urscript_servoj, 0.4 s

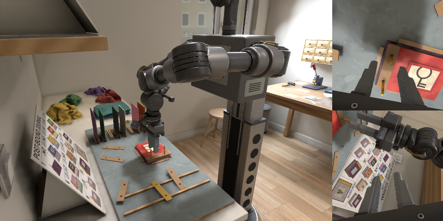R joints 46 54 -101 143 40 -28 89, 420 -101 1033, 68 73 -9, -33 41 85, 22. L joints 96 8 -113 101 -68 1 4, 479 69 901, 1 1 -100, 4 -100 0, 36. Torso joints 763. Base. Camera 790 785 1371, -43 -83 -36, -88 47 -1
servoj([0.7976, 0.9396, -1.7597, 2.4976, 0.6907, -0.4818, 1.5577]) # right
rq_move(203) # right
servoj([1.6734, 0.1360, -1.9680, 1.7541, -1.1817, 0.0251, 0.0744]) # left
rq_move(172) # left
set_torso([0.763])
set_base([0.000, 0.000, 0.0000])

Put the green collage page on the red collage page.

servoj([1.3123, 1.2336, -1.7623, 2.3544, 0.0758, -0.1160, 1.9619]) # right
servoj([1.7082, 0.1990, -1.9670, 1.6069, -1.2417, 0.1257, 0.2426]) # left
set_torso([0.762])
set_base([0.000, 0.000, -0.0003])
